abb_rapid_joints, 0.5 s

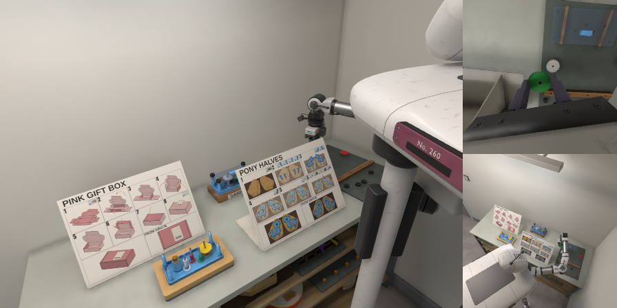R joints 37 93 -85 88 -87 95 3, 801 69 156, 1 0 -100, 74 -67 1, 42. Torso joints 660. Base. Camera -270 436 730, 89 2 -46, -3 -100 -9
MoveAbsJ [37.0,93.3,-84.8,88.1,-87.3,95.1,3.4], vmax, fine, tool0;
g_MoveTo 41.8;
Set_torso [659.9];
Set_base [0.0,0.0,0.0];

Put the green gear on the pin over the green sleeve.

MoveAbsJ [24.8,94.8,-83.3,89.3,-85.5,96.3,5.5], vmax, fine, tool0;
g_MoveTo 32.0;
Set_torso [658.5];
